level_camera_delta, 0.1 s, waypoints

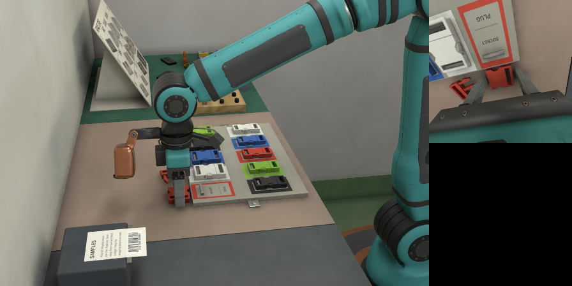R -83 601 907, 0 100 0, 12 0 -99, 63. Camera 614, 0 47 88, 100 1 0

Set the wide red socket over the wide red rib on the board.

R500500500500500500476
